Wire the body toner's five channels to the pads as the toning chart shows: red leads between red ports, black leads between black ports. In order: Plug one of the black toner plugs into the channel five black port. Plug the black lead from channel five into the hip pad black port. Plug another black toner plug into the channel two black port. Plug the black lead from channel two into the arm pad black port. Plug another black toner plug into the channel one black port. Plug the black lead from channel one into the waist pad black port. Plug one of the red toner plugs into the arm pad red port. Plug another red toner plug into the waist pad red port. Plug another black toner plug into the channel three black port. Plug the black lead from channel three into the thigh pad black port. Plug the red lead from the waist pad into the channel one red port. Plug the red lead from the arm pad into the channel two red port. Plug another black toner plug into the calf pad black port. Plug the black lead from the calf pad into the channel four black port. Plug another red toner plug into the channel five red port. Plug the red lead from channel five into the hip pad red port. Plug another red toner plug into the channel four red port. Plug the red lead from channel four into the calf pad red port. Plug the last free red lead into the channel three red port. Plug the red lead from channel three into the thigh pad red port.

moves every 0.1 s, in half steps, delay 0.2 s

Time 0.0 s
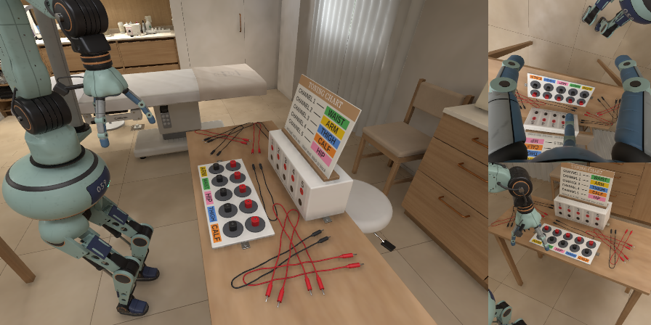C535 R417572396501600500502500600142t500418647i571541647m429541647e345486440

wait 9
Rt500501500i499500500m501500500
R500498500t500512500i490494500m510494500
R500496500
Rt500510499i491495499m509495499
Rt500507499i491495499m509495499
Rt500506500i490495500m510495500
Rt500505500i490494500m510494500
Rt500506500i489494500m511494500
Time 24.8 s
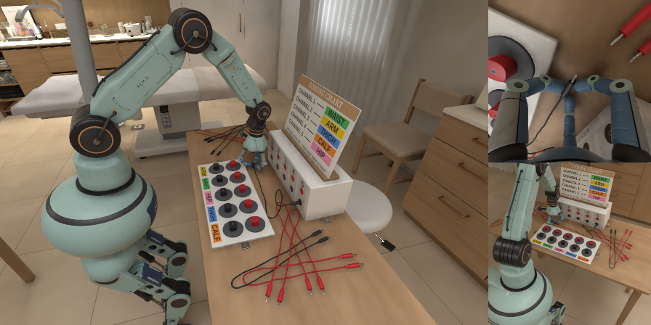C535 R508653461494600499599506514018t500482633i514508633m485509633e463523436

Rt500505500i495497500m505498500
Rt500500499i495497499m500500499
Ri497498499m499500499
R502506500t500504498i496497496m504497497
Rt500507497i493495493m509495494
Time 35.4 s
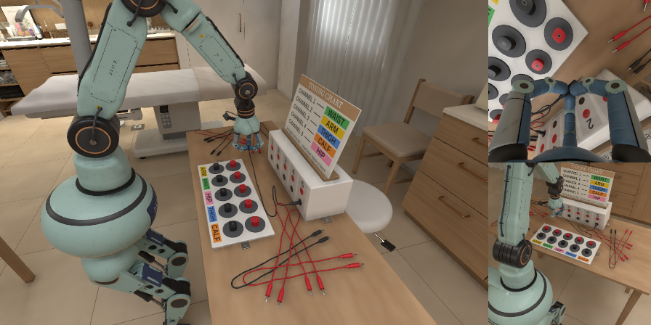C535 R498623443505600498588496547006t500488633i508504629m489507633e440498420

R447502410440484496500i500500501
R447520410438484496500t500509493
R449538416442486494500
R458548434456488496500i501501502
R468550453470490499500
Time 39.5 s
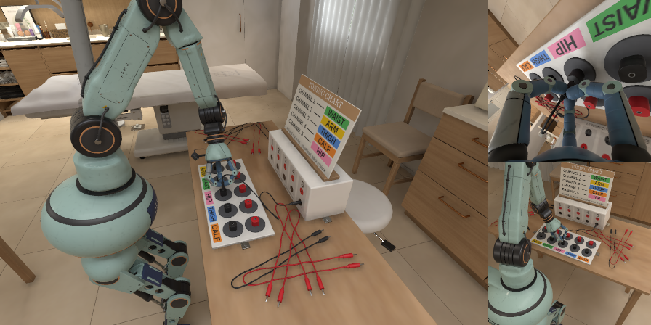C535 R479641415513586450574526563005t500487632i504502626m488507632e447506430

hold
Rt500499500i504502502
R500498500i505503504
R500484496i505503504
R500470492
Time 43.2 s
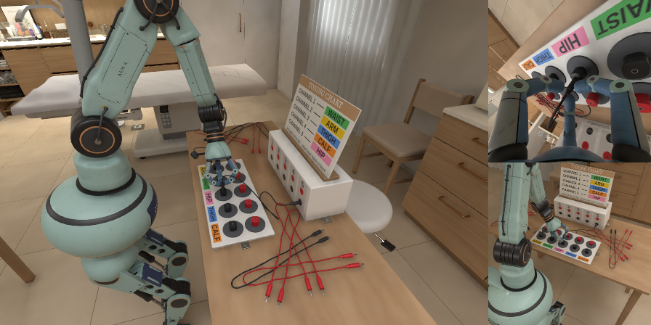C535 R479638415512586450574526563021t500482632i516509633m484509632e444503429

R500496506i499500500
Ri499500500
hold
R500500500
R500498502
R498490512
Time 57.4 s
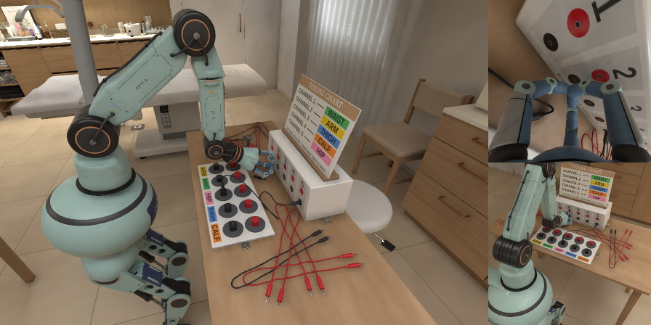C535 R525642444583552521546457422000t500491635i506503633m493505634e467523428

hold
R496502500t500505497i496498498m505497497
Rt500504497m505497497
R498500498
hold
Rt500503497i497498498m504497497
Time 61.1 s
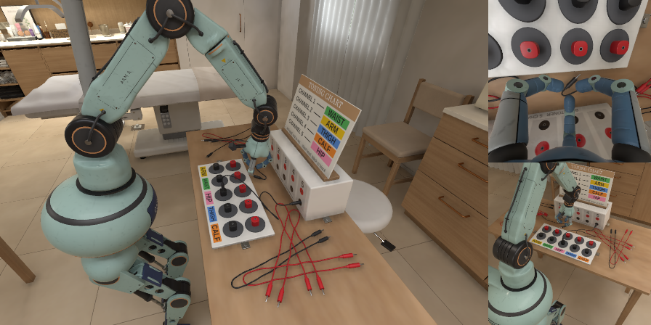C535 R507638435483597516521488597021t500482633i516510633m484509633e460513416

hold
R502500498500498500500
hold
R500500500
R500502502
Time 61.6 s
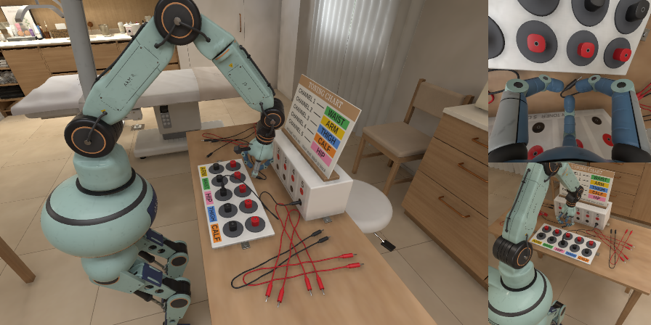C535 R508639435479597516515487598021t500482633i516510633m484509633e462515416

R504514510502502500500
R511530520504502500500
R513540523504500500500
R509540518504500500500
R506536512504502500500
R504534508504500500500
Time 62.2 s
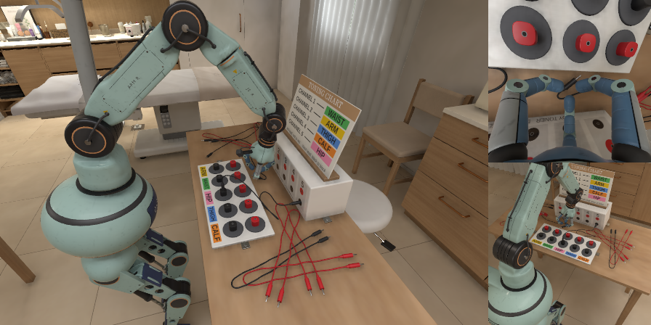C535 R510646439479596519516484597021t500482633i516510633m484509633e467520418

R504528504
R502522502
R500512500
R498510500
hold
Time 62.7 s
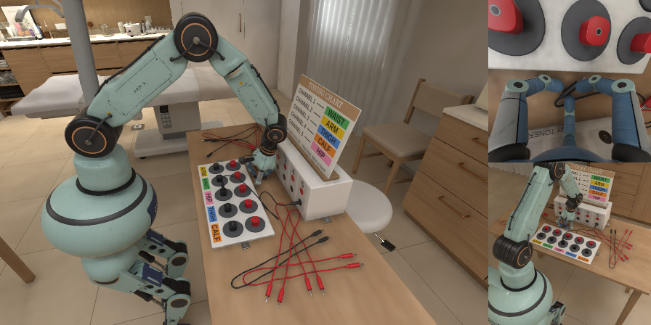C535 R511652440479596521516482597021t500482633i516510631m484509633e470525418

Ri501499503
hold
Ri501499504
Rt500502500m502499500
Rt500505500i498498503m505498500
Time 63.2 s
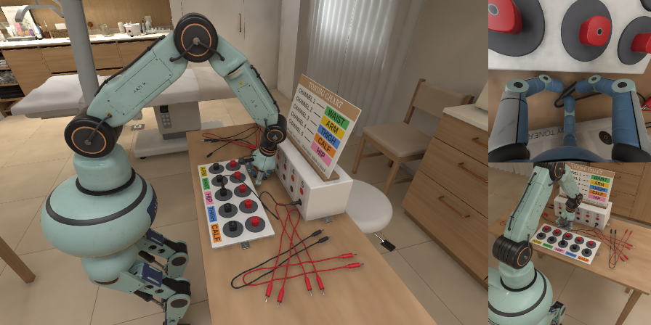C535 R511652440479596521516482597021t500482633i515509631m484509633e470525418

Ri498498502
Rt500504500m500500499
Rt500504500i497498502m499500499
Rt500504500
Rt500504500i502501502
Rt500500499i501500502
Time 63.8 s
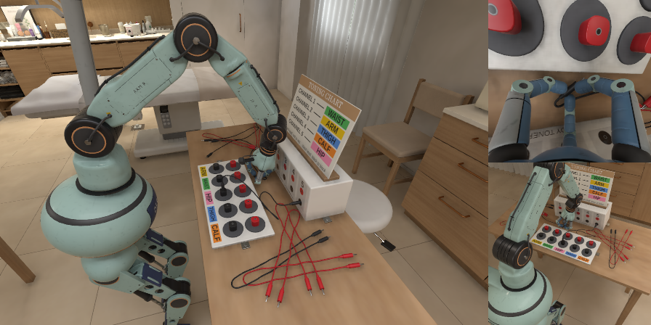C535 R510652440479595521516482597014t500489633i515509631m485509632e470525418

Rt500502498i498498500m504498498
Rt500504497i495496499m506496496
Rm506496496
R500498498
R500486500t500504497
R500472500m505496497
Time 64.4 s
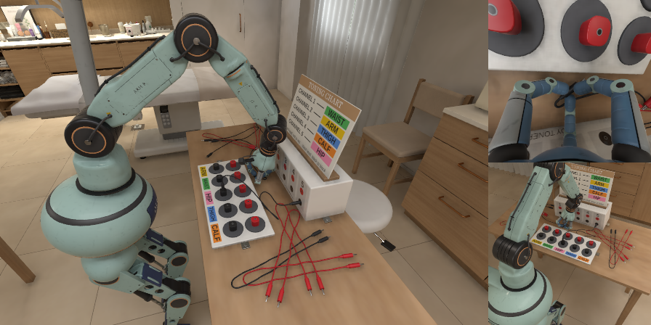C535 R511652440479596521516482597010t500490633i511506628m487509632e470525418

R500460500t500503498i500500501m504496498
R500452500
R500450500
R500464500t500504498
hold
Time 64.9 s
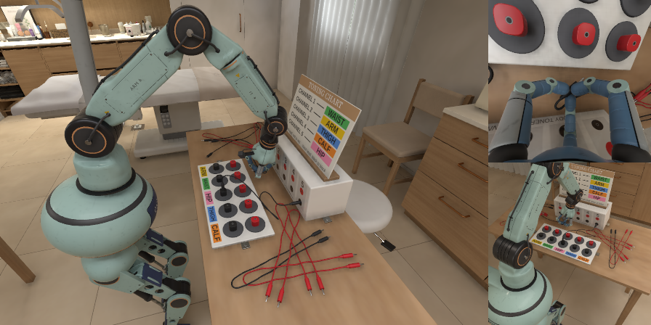C535 R510643440479596521516482597009t500490633i510506629m487509632e465518418

hold
hold
hold
hold
R502500498
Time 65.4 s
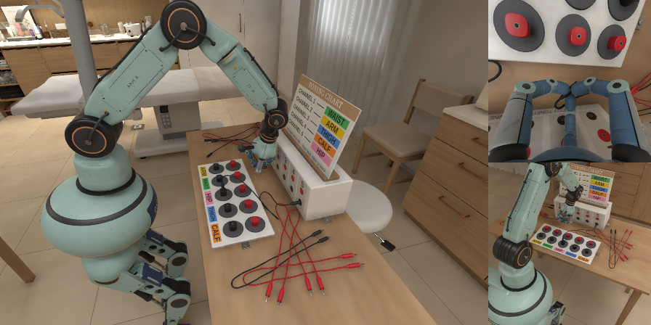C535 R511640440479596521516482597009t500491633i510506629m487509632e464517417

hold
hold
hold
R498476500t500504497i499500500m505496497
R498450498i499499500m505495497
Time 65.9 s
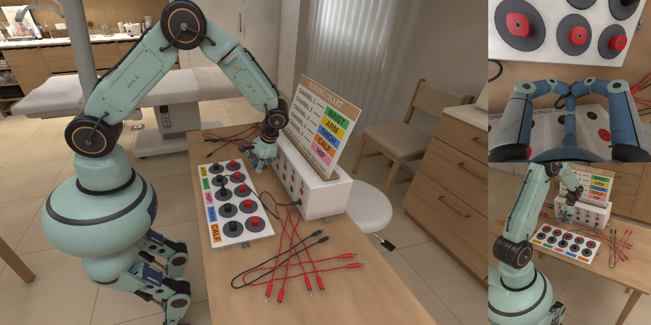C535 R511640440479596521516482597009t500491633i510506629m487509632e464517417

R498442498t500505497
R496448500500506500500
R488470504496526498500
R480494507494546496500
R480504509494554492500
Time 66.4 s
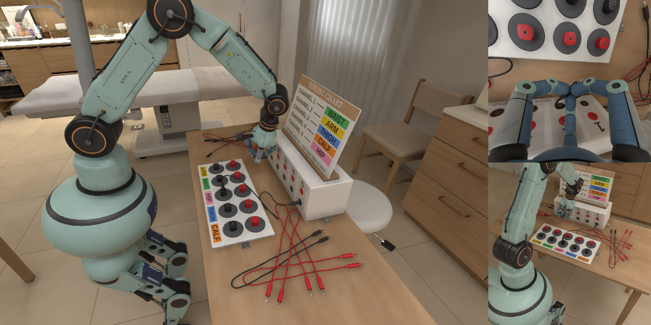C535 R509627440482596521524483596008t500491633i510505629m487509633e456509416

R486504509494556490500i499500500m506495496
R498504512494556490500t500506496i498499499m507494495
R505506516496558490500i497499499m508494495
R509506516498558488500t500507495i497498499m508493494
R511506514501556486500
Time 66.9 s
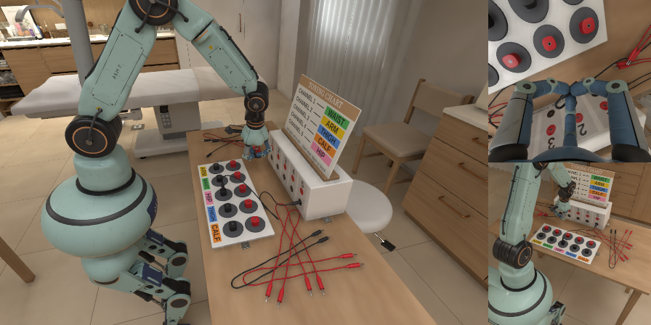C535 R508629444502598521569483571007t500491633i508505629m488509633e449504417

R509506514505554486500m508493494
R508506512507556486500m508493495
R504506510509556484500m508493494
R504508508511556484500
R504508508515554485500m508493494
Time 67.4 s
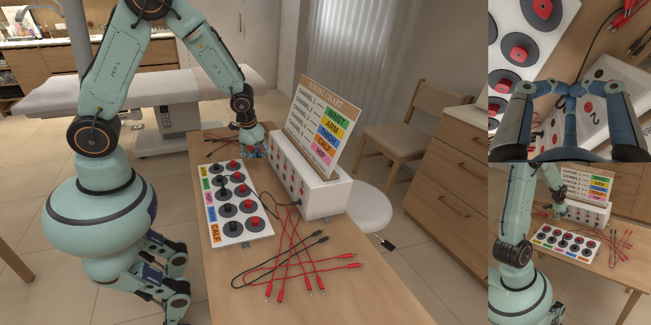C535 R511631447528594518593469520006t500491633i507504628m488509633e445501419

R504508506517550485500
R502508502517540487500
R500506502514532491500
R502506504516526491500t500506496i500500501m507494495
R502510502516528489500i501501501m506494496
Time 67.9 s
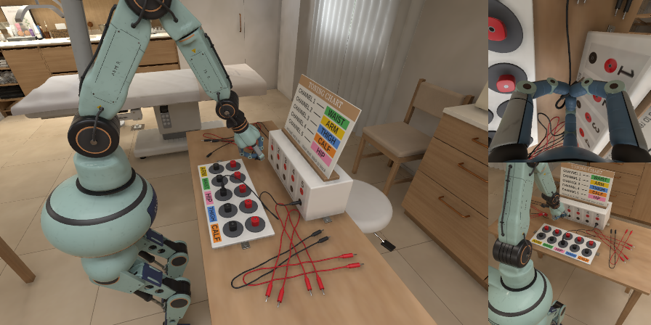C535 R512632448545588516588459478006t500491633i507504628m488509633e444501422

R502516498523534487500
R506526492529540481500i500500501
R513542484535542477500i499499500m507493495
R519550479535538477500t500507495i498499499m508493494
R527540477531530479500
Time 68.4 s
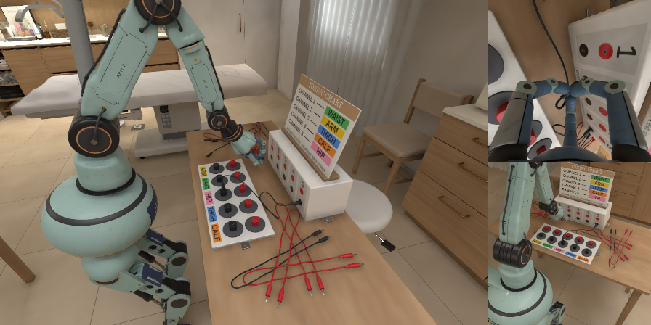C535 R514638447562576518570456443006t500491634i507505629m488509633e452508425

R529528481523520483500
R521520487514512489500i499499499
R510512494506506492500t500506495i500499500
R502506498t500505496i501500501m506494496
hold
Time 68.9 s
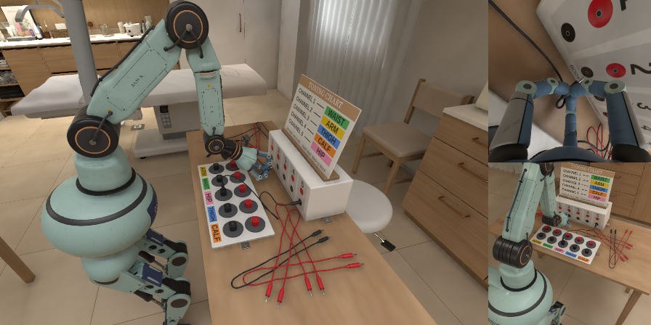C535 R521645443575563519552461424005t500491634i507504628m488510633e464519427

hold
R506496504
R512494508
R514498507
R514504499
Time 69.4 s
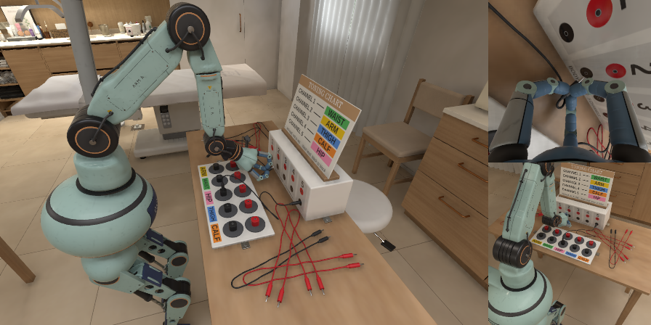C535 R522645443575563519552460425006t500491634i507504629m488510633e464519427

R512508496
R508506496
R506502498
R506498500502500498500
R502494502502502494500
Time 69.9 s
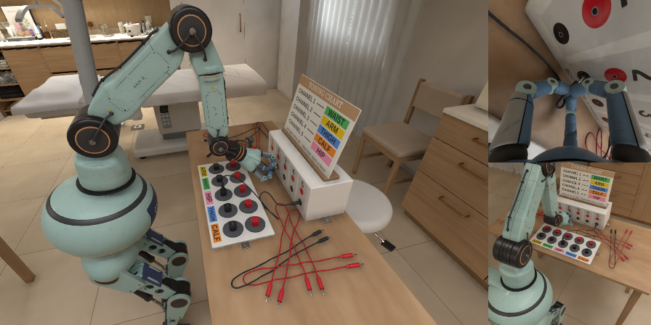C535 R525646443575563519552460425006t500491634i508504629m489510633e465521426

R502492502502502490500
R502490504504500488500t500507496i499500500m506493495
R502488504504500488500t500507495i498499499m507493494
R504488504504500488500
R508488504504500488500
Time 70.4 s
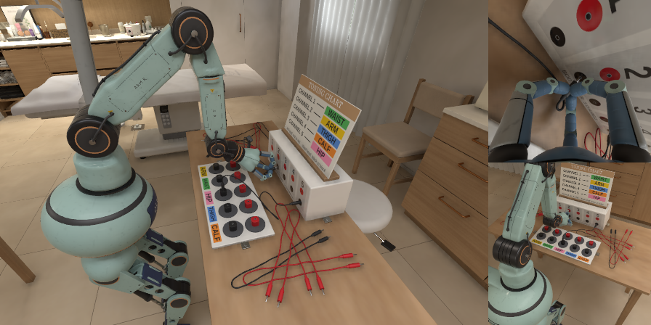C535 R524644443580556520549459423006t500491634i507504629m489509633e466522427

R508490502502500492500m507492494
R510492502
R508496502
R506502502
hold
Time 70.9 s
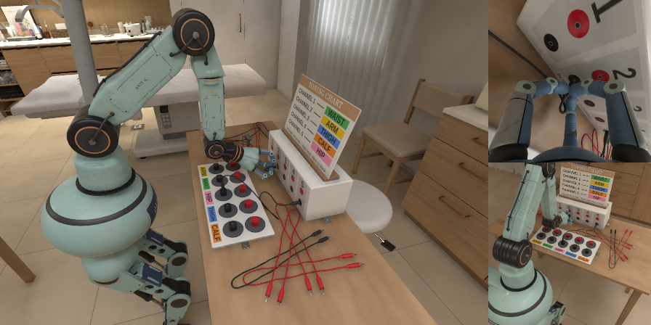C535 R525642444583552521547457422005t500491634i507504629m488509633e466523428

hold
hold
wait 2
R512500502t500510493i497498498m509491493
R518500505i495497496m510491492
R518498505t500503498i499499499m504497498
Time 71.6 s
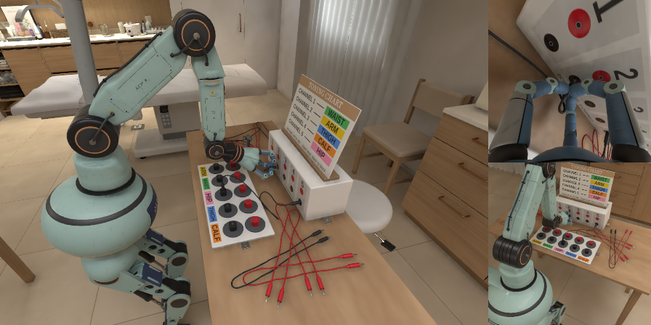C535 R526643444583552521547457422005t500491633i506504628m489509632e467523428

Rt500499501i502501501m499501501
Rt500496500i504502501m497502500
Rt500495500i506503501m495503500
Rt500492499i506503502m493502500
Ri508505505m497499500
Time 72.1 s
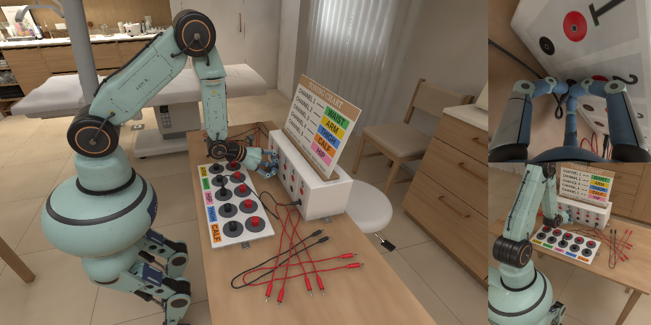C535 R528643445583552521546457422012t500486634i508505627m485512633e467524428

Rt500497499i509505506m501497500
R500500500t500501500i509506506
R488502498t500501500i510506506
R476506493i509506506
R476506493i504502502
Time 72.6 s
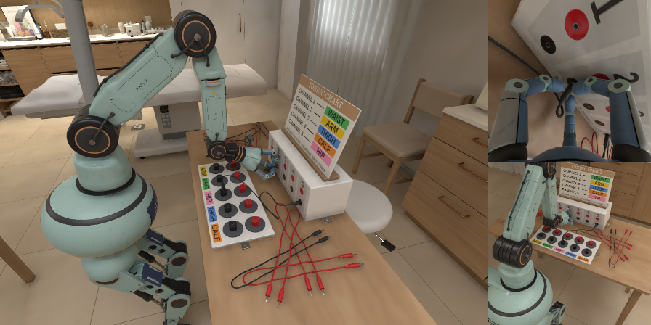C535 R526643444583551521546457422019t500482633i515509633m485509633e467524428

R486502495i498498499
R494500498i496497498
Ri496498498m500499500
Rt500505500i494497499m504497500
Ri494497499
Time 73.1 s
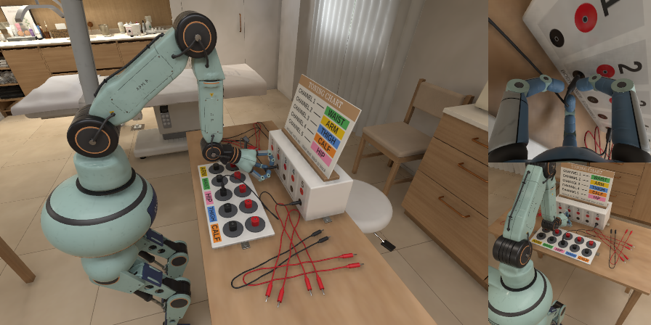C535 R523643443583552521546457422020t500482633i516509634m485509633e467524428

Rt500505500m505497500
Rt500504500m505497500
Rt500505499i500500499m505497499
Rt500499499m505497499
Rt500501499i499499499m502499498
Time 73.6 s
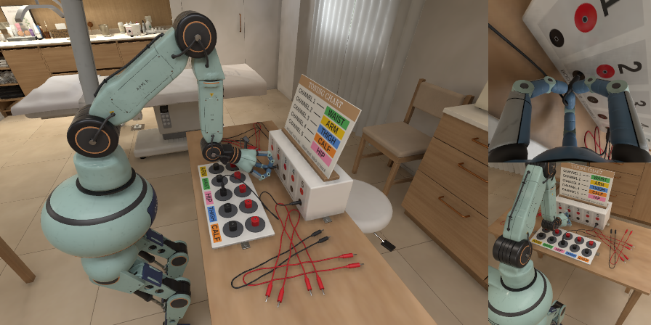C535 R523643443583552521546457422008t500489633i512507633m491506634e467524428

Rt500508495i489493493m511493491
Rt500515490i482489485m517489483
Rt500515489i481489483m518489482
Ri480488483m519488481
R504500502t500517487i478487481m521487478
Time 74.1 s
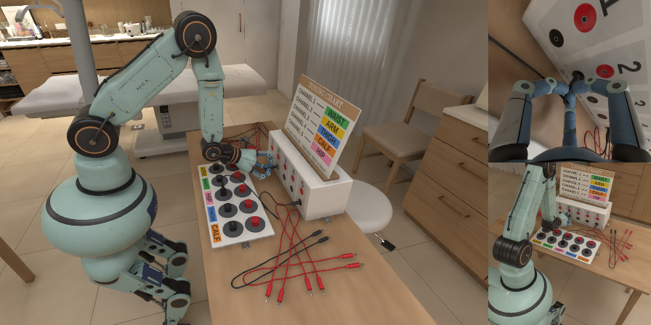C535 R523643443583551521546457422006t500490632i511507632m492505633e467524428

R508500504t500518485i476486479m523486475
R514500505t500519483i476486477m525486473
R520500507m525486473
R524500507i477486478
R526498507
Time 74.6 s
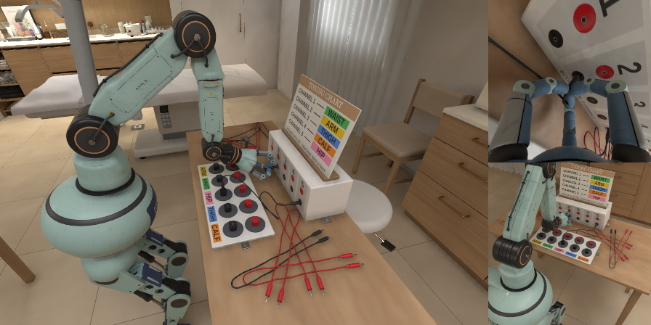C535 R524643443583552521546457422005t500490633i510506630m491504633e467524428

R520500507
hold
R520502507
R518502507
R506500504i478487480
R496500500t500520484i478487481m525487474
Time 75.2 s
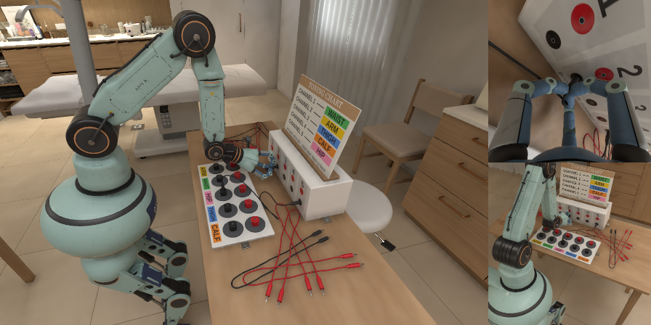C535 R525643443583552521547457422005t500489633i509506629m491504633e467524428

Rt500514488i484490487m519490481
R500502502t500502496i496498498m505498493
R502500502t500493499i506503503m494504498
Rt500492500i508504504m493505499
R494492500t500492501i509505505m492505501
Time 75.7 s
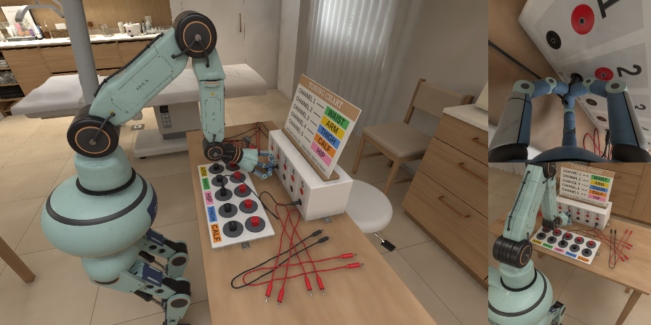C535 R525643444583552521546457422006t500488632i509505629m490505632e467524428

R486484495t500497500i504502502m494504501
R486482495m496502501
R490488498
R494494500m499500500
Rm501499500
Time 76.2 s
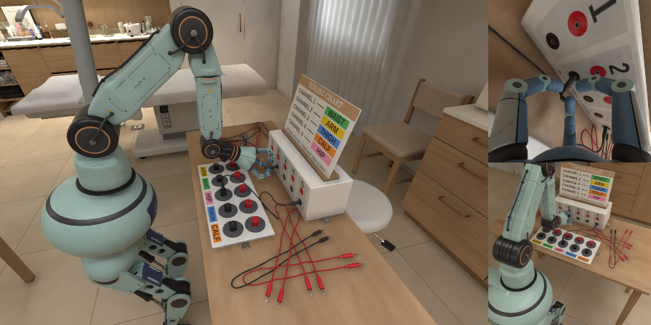C535 R522640443583552521546457422024t500481632i516509633m482511633e465521427

Rm502499500
Rm503498500
hold
Rm502498499
hold
R500498500
R492488498m501499499
R482476499496498500500
